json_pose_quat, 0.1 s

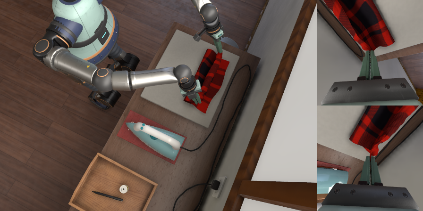R 680 -102 958, 43 1 -90, 75 55 37, 2. L 670 182 954, 46 -2 -89, -77 49 -41, 2. Camera 657 -479 2002, -11 26 -96, 90 44 1
{"right": {"position": [0.680, -0.102, 0.958], "rotation": [0.192, 0.461, 0.859, 0.109], "gripper": 0.002}, "left": {"position": [0.670, 0.182, 0.954], "rotation": [0.197, -0.487, 0.841, -0.128], "gripper": 0.002}}

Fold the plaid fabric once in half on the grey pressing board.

{"right": {"position": [0.649, -0.102, 0.985], "rotation": [0.175, 0.502, 0.844, 0.069]}, "left": {"position": [0.638, 0.178, 0.982], "rotation": [0.191, -0.528, 0.821, -0.105], "gripper": 0.001}}
